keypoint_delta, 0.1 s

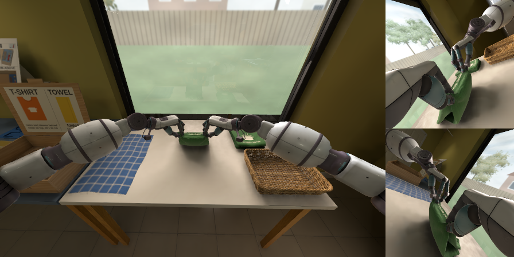R 77 445 584, -43 86 28, -72 -51 47, 0, tips 17 46 153, 25 65 155, 5 64 154. L -70 450 593, 43 87 25, -74 50 -46, 1, tips 19 -43 154, 25 -65 155, 6 -65 155. Base. Head 0 35. Camera 581, 0 57 82, 100 0 0

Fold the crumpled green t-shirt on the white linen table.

R500498501500500500500500500t507529489i504478491m501492496 L499498500503498503496502498t505470489i504522492m500509495 B500500500
